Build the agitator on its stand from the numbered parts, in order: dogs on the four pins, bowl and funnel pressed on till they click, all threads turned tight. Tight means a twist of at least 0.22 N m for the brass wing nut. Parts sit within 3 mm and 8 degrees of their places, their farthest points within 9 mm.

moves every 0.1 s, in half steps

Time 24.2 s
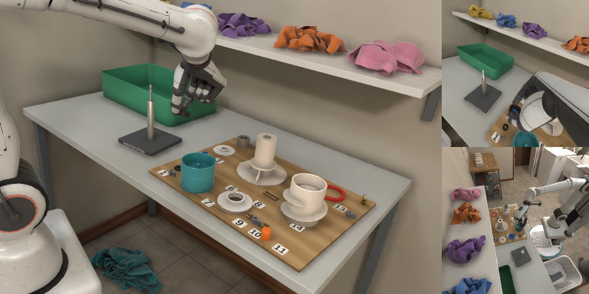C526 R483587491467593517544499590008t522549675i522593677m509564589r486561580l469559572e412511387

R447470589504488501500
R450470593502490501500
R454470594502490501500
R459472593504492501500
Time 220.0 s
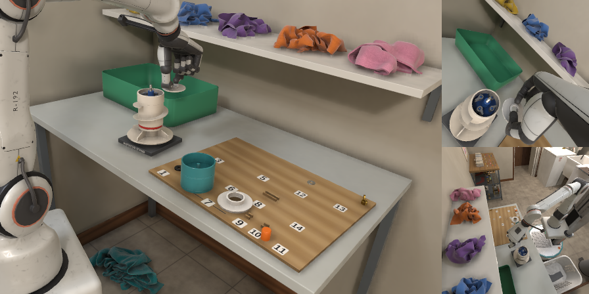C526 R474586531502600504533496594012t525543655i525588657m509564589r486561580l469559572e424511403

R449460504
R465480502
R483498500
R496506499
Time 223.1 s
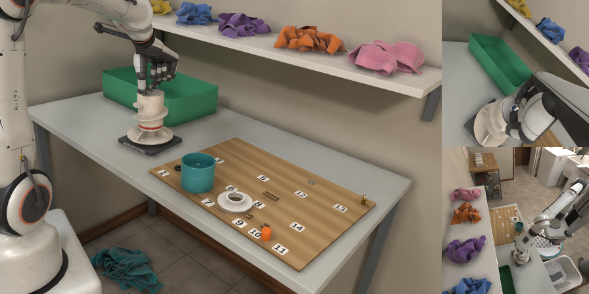C526 R457595535500600503532497595012t525543655i525588657m509564589r486561580l469559572e421511403

R501504498
R499504497
R500498496
hold
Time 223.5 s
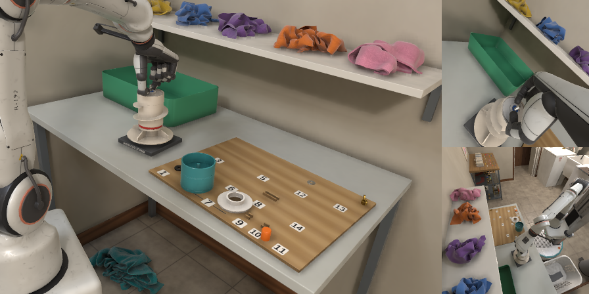C526 R457596535500600503532497595012t525543655i525588657m509564589r486561580l469559572e421511403

R501496498
hold
hold
hold
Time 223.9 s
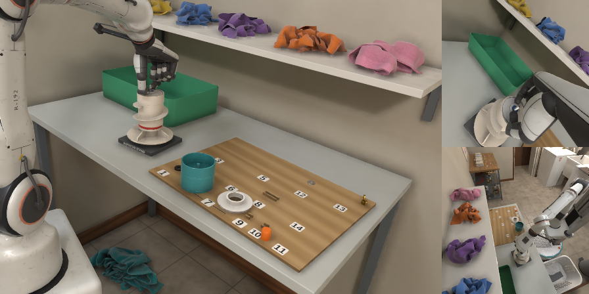C526 R457596535500600503532497595012t525543655i525588657m509564589r486561580l469559572e421511403

R501500498500502500500
R501500498500504500500
R501500498500506500500
R500498496500508500500
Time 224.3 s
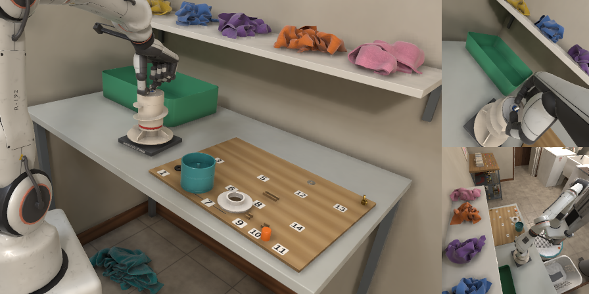C526 R457596535500600503536497593012t525543655i525588657m509564589r486561580l469559572e421511403

hold
R501498498
hold
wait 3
R501500496
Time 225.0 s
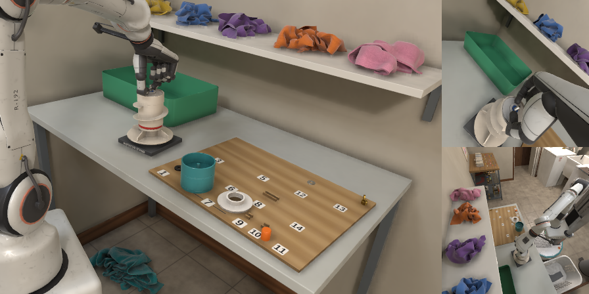C526 R457596535500600503537497593012t525543655i525588657m509564589r486561580l469559572e421511403

hold
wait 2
Rt500502499i500498499
Rt501500500i500499500
Rt500499500i500501500
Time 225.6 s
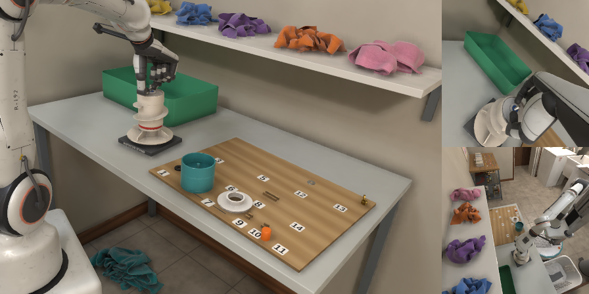C526 R457596535500600503537497593012t525543655i525588657m509564589r486561580l469559572e421511403

Rt500498500i500502500
Rt500497500i500503500
hold
Rt500499500i500502500m500498506r500497504l501498505
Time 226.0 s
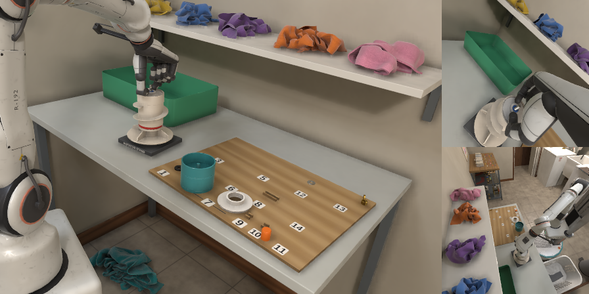C526 R457596535500600503537497593016t525540655i525590657m509564589r486561580l469559572e421511403

Rt500501500m500497510r500496505l500498504
Rm500497511r500498508l501498508
Rm500500509r500499505l501499505
Ri499500500m500501506l501500503
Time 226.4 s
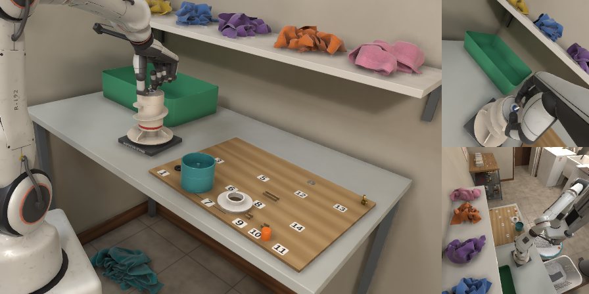C526 R457596535500600503537497593014t525541655i525592657m509561601r486558588l469556580e421511403

Rr500500503l500500502
Rr500500503l500500502
R501492496t499499500i500501500m500500501r500500503l500500502
R501482496r500500503l501500502
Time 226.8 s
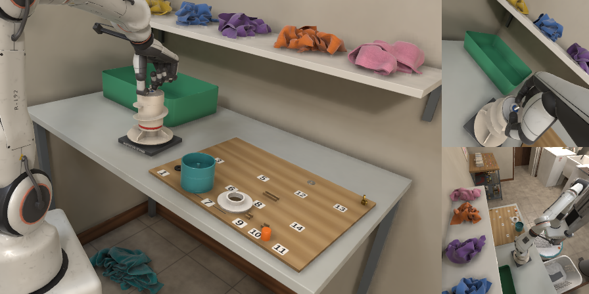C526 R457596535500600503537497593015t525541655i524592657m509562604r486557591l469556582e421511403

R508472484l501500502
R522470463r500500502
R535478441500496500500l500499501
R548492424500490500500
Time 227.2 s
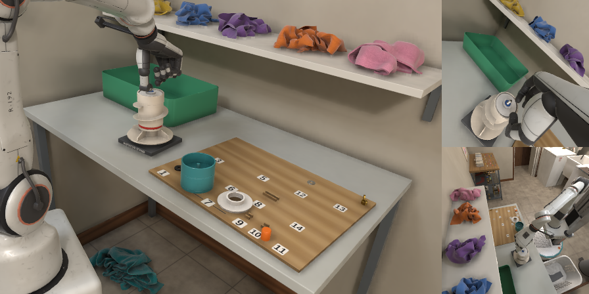C526 R462590528500600503536497593016t524540655i524593657m509561605r486557594l470556584e420511397

R554506413500486500500
R557514410498484499500
R553522415498484499500l501500500
R552534419498484499500
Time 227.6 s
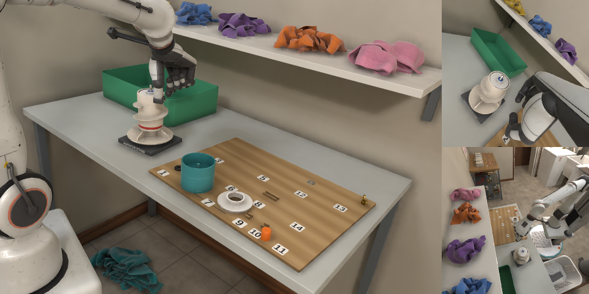C526 R473593509500600504525496597016t524540655i524593657m509561605r486557594l470555585e416511388

R548550424498484499500
R542566434498486499500
R533582446498486499500
R526592459498484499500
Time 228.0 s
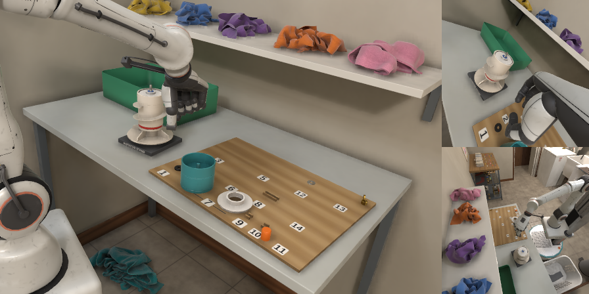C526 R482607495500600504514496599016t524540655i524593657m509561605r486557594l470555585e415511388

R520594469499488497500
R511592481499494497500
R506578489
R502558494
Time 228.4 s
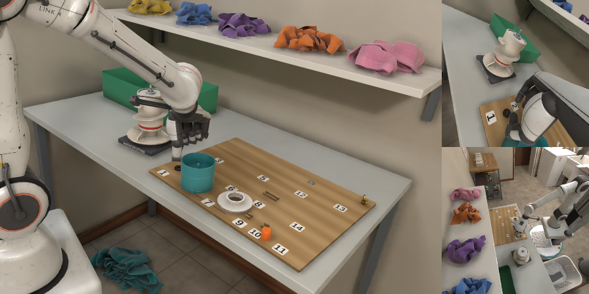C526 R485627491500600504507496600016t524540655i524593657m509561605r486557594l470555585e422511395

R501538496
R501522498
R499510497
hold
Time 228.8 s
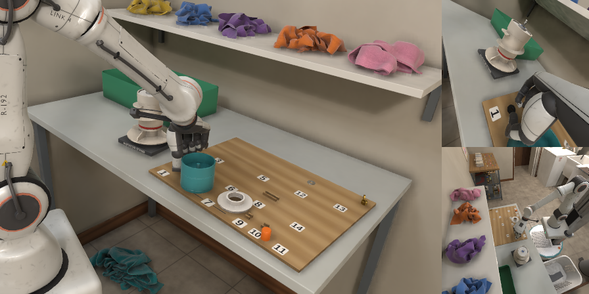C526 R485633490500600504508496600016t524540655i524593657m509561605r486557594l470555585e425511397

R501498498500500500500
hold
hold
hold
R498498499
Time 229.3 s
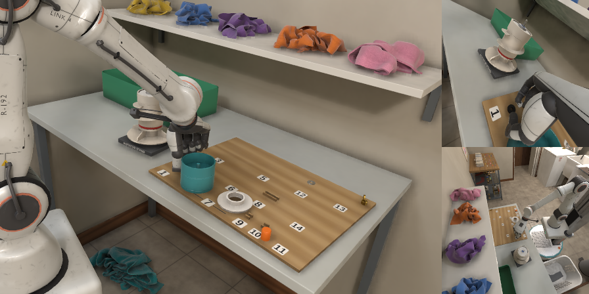C526 R485633490500600503508497600016t524540655i524593657m509561605r486557594l470555585e425511397

hold
hold
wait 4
R499504504
R497510507
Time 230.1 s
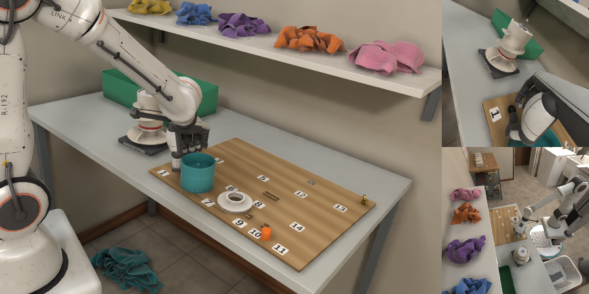C526 R485634491500600503507497600016t524540655i524593657m509561605r486557594l470555585e425511398

R498514506
R499516502
R501514498
R501508498
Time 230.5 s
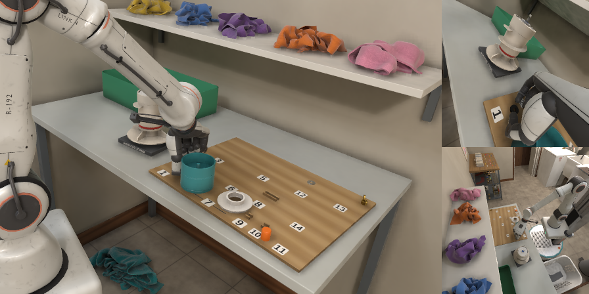C526 R485637492500600503507497600016t524540655i524593657m509561605r486557594l470555585e427511400

hold
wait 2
Rt500505500i500495500
hold
Ri501495500
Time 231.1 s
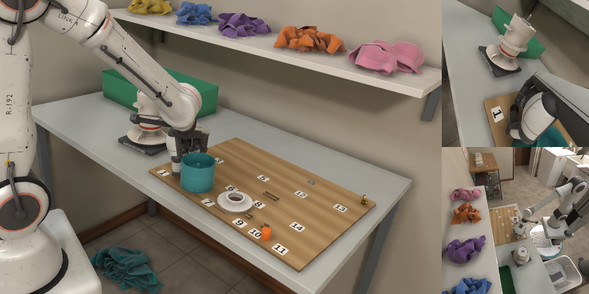C526 R485637492500600503508497600010t524544655i525589657m509561605r486557594l470555585e427511400

Rt501502500i501494500
Ri501494500
Rt500502500i500494500
Rt500501499i500498498r500500499l500500499
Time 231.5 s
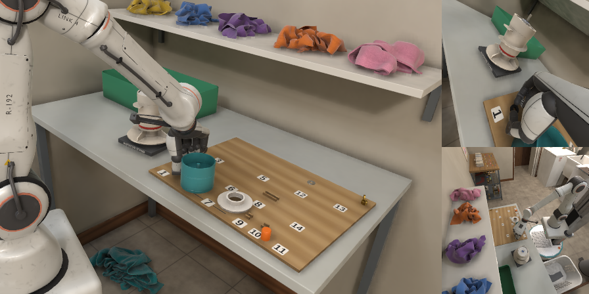C526 R485637492500600503508497600008t525544655i525585658m509561605r486557594l470555585e427511400

Rt500503498i501497497m500500496r500500496l500500497
Ri501497497l501500496
Rt500505498i500495498m500500495r500500496l501501496
Ri500495499m500500495r500500496l501501496
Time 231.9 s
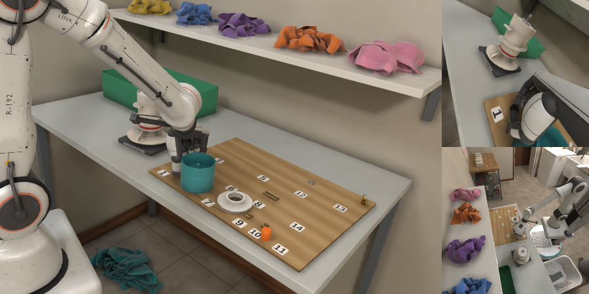C526 R485637492500600503508497600008t524544655i525585657m509562601r486557590l470556581e427511400

hold
Rm500500496r500501496l500501497
Rm500500496r500501496l500501497
R499494497
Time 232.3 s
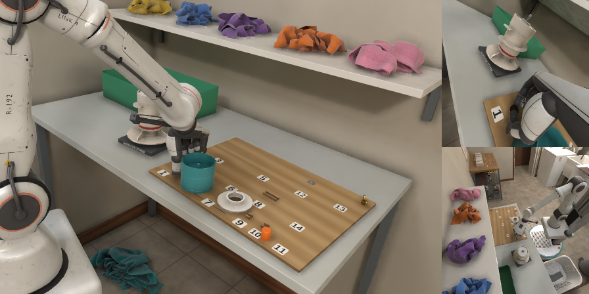C526 R485637492500600503508497600008t524544655i525585658m509562595r486558585l470557576e427511400

R499486497m500501497r499501497l500501498
R500478500
R499464502
R494446504m500501499r500502499
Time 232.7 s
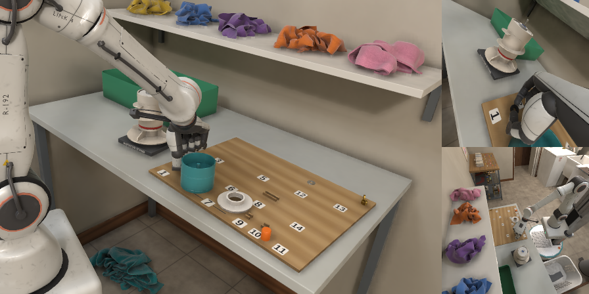C526 R485632492500600504508496600008t524544655i525585658m509563592r486558582l469558574e425511398

R489428513499500502500
R482414525499504502500
R475412538500506500500
R470414546500508500500
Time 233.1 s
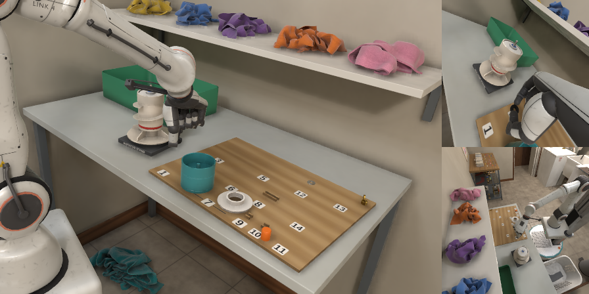C526 R481615497500600504510497599009t524544655i525585658m509563591r486560582l469558574e419510392

R465424553500508500500
R460430560500508500500
R457434565502508501500
R457436565501508503500
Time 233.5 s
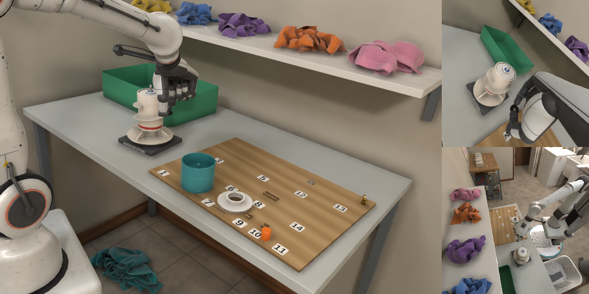C526 R473600511501600503516497599009t524544655i525585658m509563591r486560582l469558574e418510391

R457438565501508503500
R456438567502508501500
R457442563503506499500
R459448559502506501500
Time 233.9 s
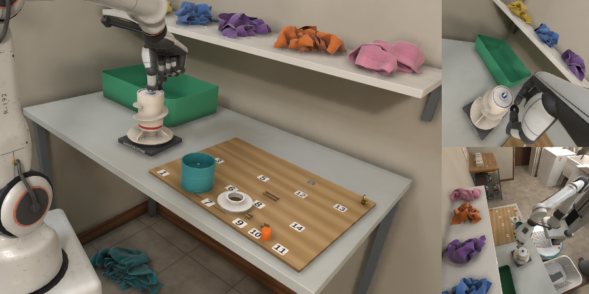C526 R464588524501600503522497598009t524544655i525585658m509563591r486560582l469558574e420511396

R464460551
R472474541502502501500
R483490523
R492502510
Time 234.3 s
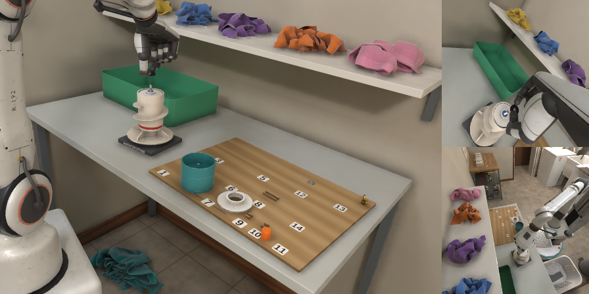C526 R457581535501600502525497597009t524544655i525585658m509563591r486560582l469558574e421511401

R499506502
hold
hold
hold
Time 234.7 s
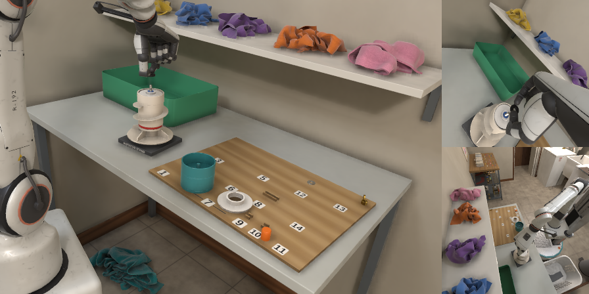C526 R457582535501600503524497597009t524544655i525585658m509563591r486560582l469558574e421511402

hold
hold
hold
hold
hold
hold
R501498496
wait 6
R500514496
R499530497501500498500
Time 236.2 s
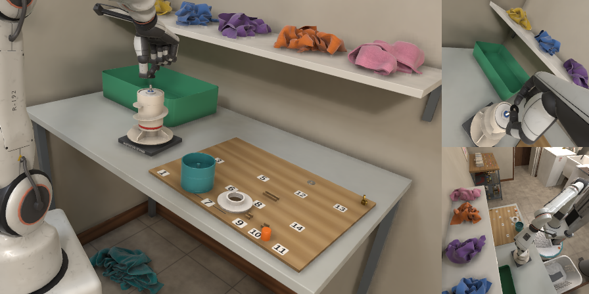C526 R457584535501600503524497597009t524544655i525585658m509563591r486560582l469558574e421511401

R499534497
R499528497
R501526496
R501526498
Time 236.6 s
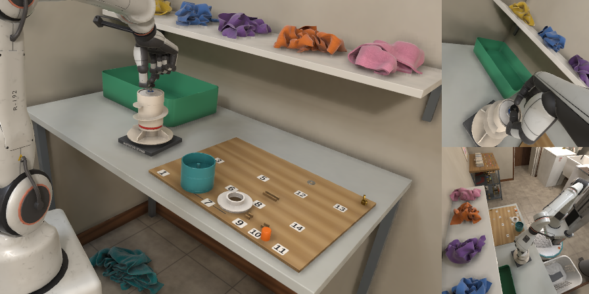C526 R457591535502600503524497597009t524544655i525585658m509563591r486560582l469558574e421511402

R501520496
R499514497
hold
R501500498
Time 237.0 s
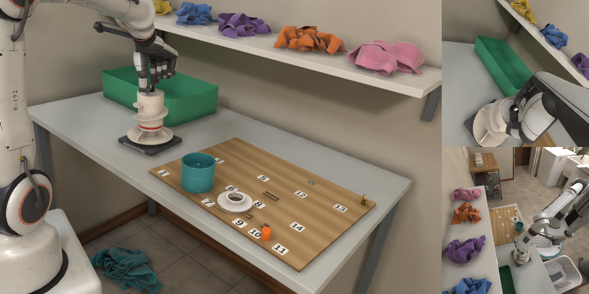C526 R457594535501600503524496597009t524544655i525585658m509563591r486560582l469558574e422511403

hold
R501498496
Rt500503499i501496498
R501498498500504500500t500501499i500499499
R501498498500508500500t500499500i500501500
R499498497500510500500t500499500i500502500
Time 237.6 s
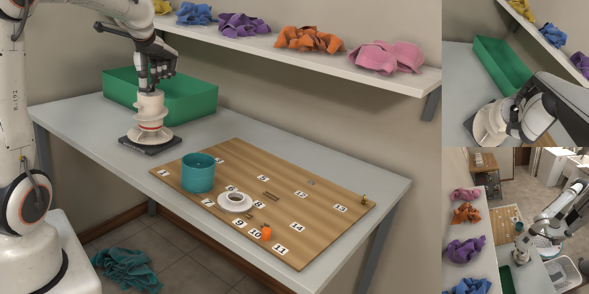C526 R457594535501600503527497596009t524544655i525585657m509563591r486560582l469558574e421511403

R500498496500510500500t500498500i500503500
Rt500498500i499505500m500499506r500499502l500499502
R501498498501502498500t501500500i499504499m500498510r500500505l500499505
Rt500501500m500499510r500499505l500499504
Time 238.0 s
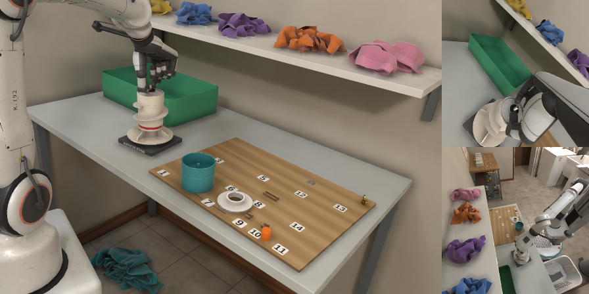C526 R457594535502600503532496595013t524542655i524590657m509562597r486559584l469557577e421511402

R501498498500500500500m500500507
Ri500499500r500500503l500500502
R501496498t500499500i500501500m500500503r500500503l501500502
R501488496i500501500r500500503l501500502
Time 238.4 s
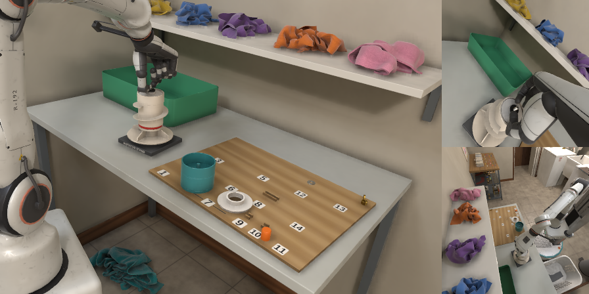C526 R457594535502600503532496595012t524543655i524591657m509562604r486559589l469557580e421511402

R507478494i500501500r500500503l501500502
R532478484i500499500r500500503l500500502
R559486475i500499500r500499502l500500502
R581502466r500499502l500499502
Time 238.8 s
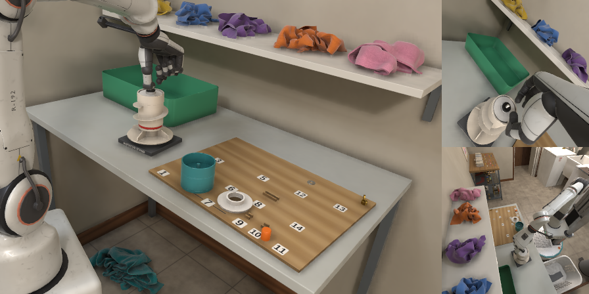C526 R462590533502600503532496595013t524542655i525591657m509562605r486559592l469557583e421511401

R594514460r500499501l501499501
R597522457r500499501l501499501
R596526459
R595530458
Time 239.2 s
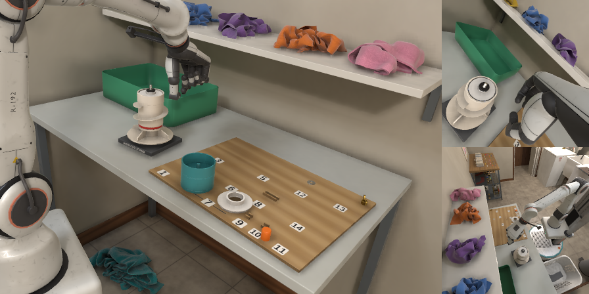C526 R484595524501600503532496595013t524542655i525591657m509562605r486557594l470555584e425511402

R594530460
R592530460
R595532458
R594530460
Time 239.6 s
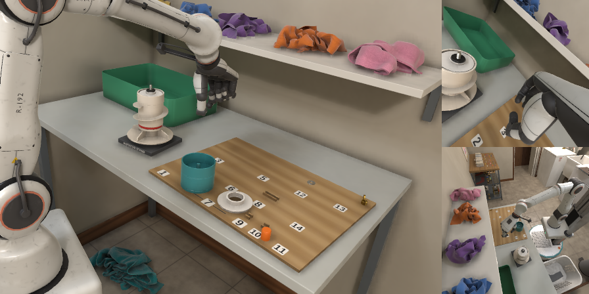C526 R505602515501600503531496595013t524542655i525591657m509562605r486557594l470555584e431513406

R594530460
R592532460
R592532460
R595530458
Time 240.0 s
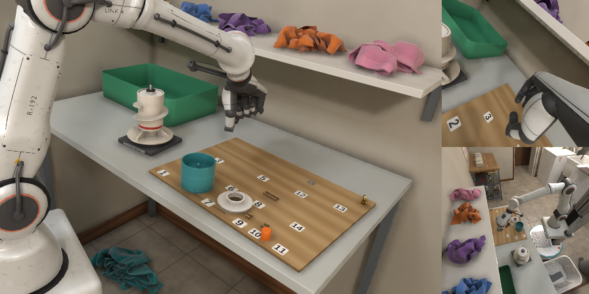C526 R525609507501600503532496595013t524542655i525591657m509562605r486557594l470555584e442516410

R595530458
R592532460
R594532460
R594530460
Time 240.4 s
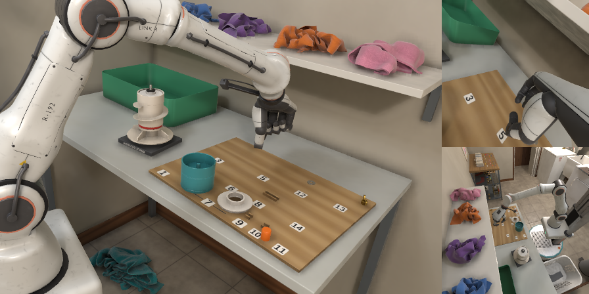C526 R546616499501600503531497595013t524542655i525591657m509562605r486557594l470555584e455522413

R591530462
R589534461
R589536461
R586534464
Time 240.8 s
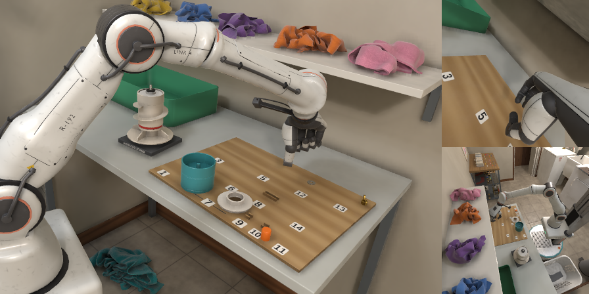C526 R564623491501600503531497595013t524542655i525591657m509562605r486557594l470555584e470531414

R579534466
R559532473
R539526482
R518518492
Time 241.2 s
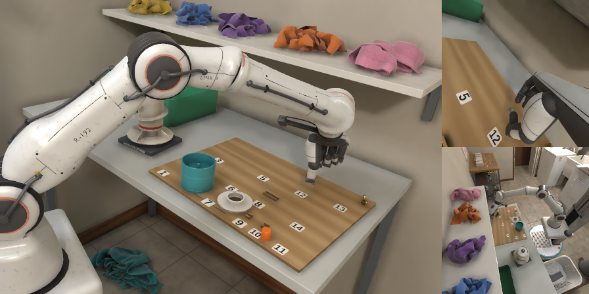C526 R581631484501600504532496595013t524542655i525591657m509562605r486557594l470555584e481541414

R506512496
hold
hold
hold
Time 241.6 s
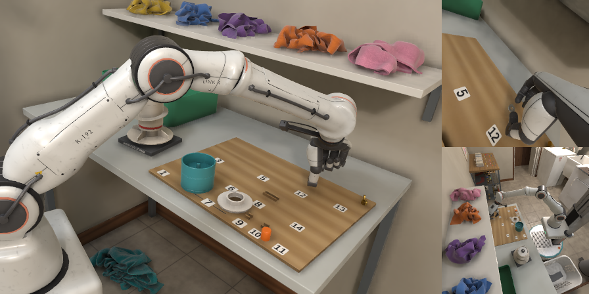C526 R582633484501600503532496595013t524542655i525591657m509562605r486557594l470555584e482542414

hold
R497498501
R497498503
hold
hold
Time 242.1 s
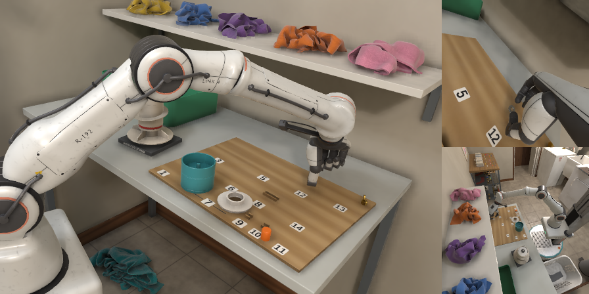C526 R581633484502600503532496595013t524542655i525591657m509562605r486557594l470555584e481542414

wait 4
R499504504499502502500
R499510508
R500516506
R499518502
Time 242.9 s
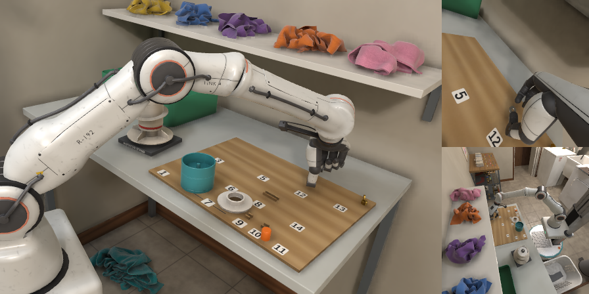C526 R582635486501600503533497594013t524542655i525591657m509562605r486557594l470555584e482543415

R498514499
R498508499
R500502500500500500500
hold
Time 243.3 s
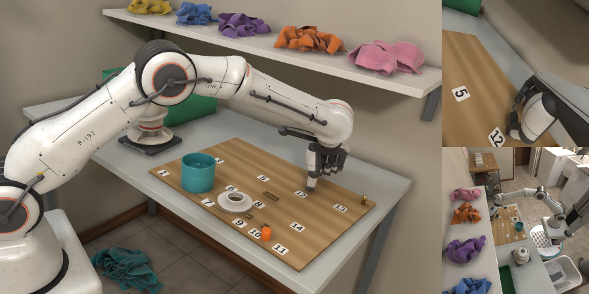C526 R582638486500600503533497594013t524542655i525591657m509562605r486557594l470555584e483544415

hold
hold
Rt500505500i500495500
hold
Ri501495500
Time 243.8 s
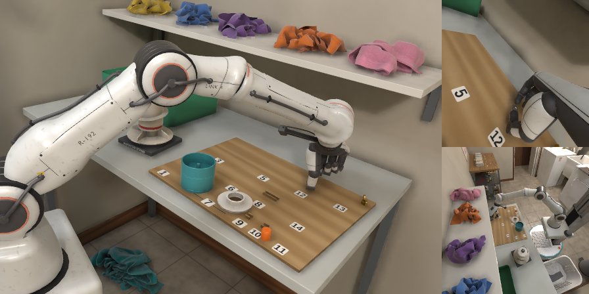C526 R582638486500600503533497594007t524546655i525587657m509562605r486557594l470555584e483544415

Rt500502500i501494500
Rt500502500
Rt500503500i500494500
Rt500501498i500498498m500500499r500500499
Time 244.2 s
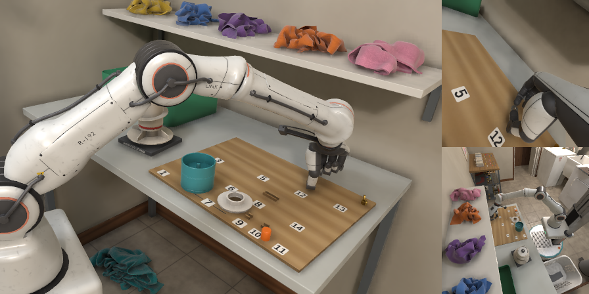C526 R582638486500600503533497594005t524547656i525584658m509562605r486557594l470555584e483544415

Rt501503498i501496497m500500496r500500496l500501497
Rm500499495l501501496
Rt501505498i501495498m500500495r500500496
Rt500505498m500500495r500500496l501501497
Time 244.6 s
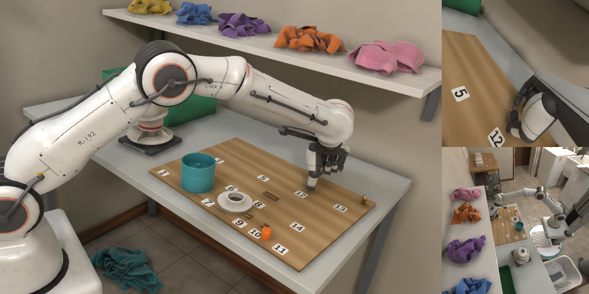C526 R582638486500600503533497594005t525546655i526583657m509561600r486557590l470556581e483544415

Rm500500496r500500496l500501497
Rm500500496r500501496l500501497
R498496499m500500496r500501496l500501497
R498492499
